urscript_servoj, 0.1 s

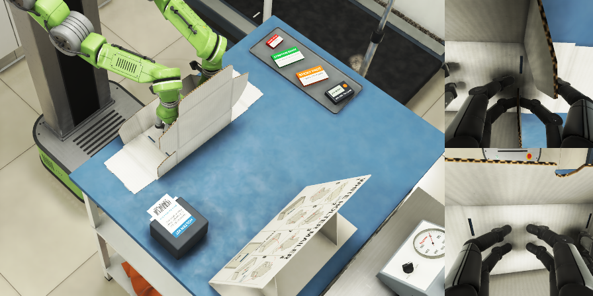R joints -15 3 35 56 43 -112 -36, 510 -53 20, 1 12 -99, 4 99 12, 23, tips 18 -19 146, 18 20 147, -18 20 147, -18 -20 147. L joints -14 8 24 65 36 -112 -42, 537 88 24, 10 0 -100, 5 100 0, 63, tips 18 65 147, 18 -15 147, -18 -7 140, -18 7 139. Torso joints 815. Base. Camera 1257 -806 1581, -32 43 -84, 73 68 7
servoj([-0.2593, 0.0477, 0.6084, 0.9850, 0.7528, -1.9546, -0.6315]) # right
rq_move(208) # right
set_thumb([0.018, -0.019, 0.146]) # right
set_index([0.018, 0.020, 0.147]) # right
set_middle([-0.018, 0.020, 0.147]) # right
set_ring([-0.018, -0.020, 0.147]) # right
servoj([-0.2441, 0.1438, 0.4108, 1.1402, 0.6216, -1.9599, -0.7373]) # left
rq_move(127) # left
set_thumb([0.018, 0.065, 0.147]) # left
set_index([0.018, -0.015, 0.147]) # left
set_middle([-0.018, -0.007, 0.140]) # left
set_ring([-0.018, 0.007, 0.139]) # left
set_torso([0.815])
set_base([0.000, 0.000, 0.0000])

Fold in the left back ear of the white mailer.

servoj([-0.2503, 0.0562, 0.5691, 0.9698, 0.7432, -1.8997, -0.6706]) # right
rq_move(191) # right
set_thumb([0.016, -0.027, 0.149]) # right
set_index([0.018, 0.021, 0.147]) # right
set_ring([-0.018, -0.035, 0.150]) # right
servoj([-0.2410, 0.2004, 0.3669, 1.0644, 0.6114, -1.9286, -0.7554]) # left
rq_move(128) # left
set_middle([-0.018, 0.006, 0.134]) # left
set_ring([-0.018, -0.005, 0.134]) # left
set_torso([0.813])
set_base([0.000, 0.000, -0.0002])
